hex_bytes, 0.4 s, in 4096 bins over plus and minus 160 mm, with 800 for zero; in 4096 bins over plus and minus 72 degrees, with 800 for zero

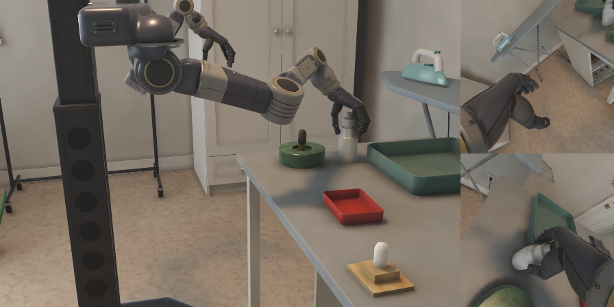R 345 415 1482, 0 100 0, 99 0 -11, 47, tips 15 18 125, 22 80 125, 3 81 126, -12 73 122, -28 75 109. L -50 265 1865, 0 100 0, -98 0 -21, 73, tips 15 -3 124, 21 -91 125, 4 -91 125, -12 -92 122, -28 -93 108. Base. Camera 1312, -1 31 95, 100 2 0

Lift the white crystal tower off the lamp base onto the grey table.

8048038038008008005867FA76B80280186F8027FE87080480088680080C8798018008008008008008003B6800800800800800800800800800800800800800800800800800800
